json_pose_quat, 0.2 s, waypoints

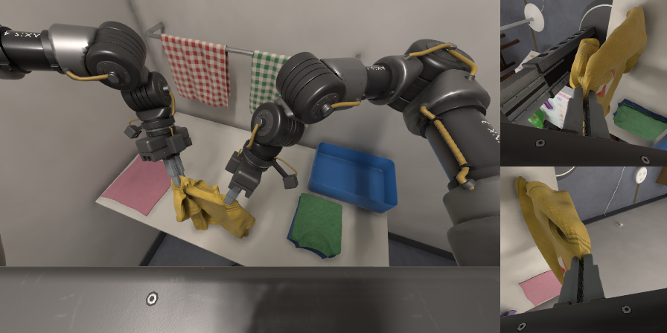R 306 48 350, -29 47 -84, -90 17 40, 3. L 357 181 351, -53 -16 -83, 79 -47 -40, 4. Base. Head 0 56. Camera 121 0 758, 56 0 -83, 0 -100 0
{"right": {"position": [0.306, 0.048, 0.350], "rotation": [0.027, -0.580, 0.763, 0.285], "gripper": 0.003}, "left": {"position": [0.357, 0.181, 0.351], "rotation": [0.074, -0.811, -0.509, 0.278], "gripper": 0.004}, "base": [0.000, 0.000, 0.000], "head": [0.001, 0.977]}

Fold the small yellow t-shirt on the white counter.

{"right": {"position": [0.316, 0.058, 0.340], "rotation": [0.024, -0.579, 0.761, 0.292]}, "left": {"position": [0.367, 0.191, 0.341], "rotation": [0.084, -0.809, -0.511, 0.280], "gripper": 0.002}, "head": [-0.009, 0.977]}
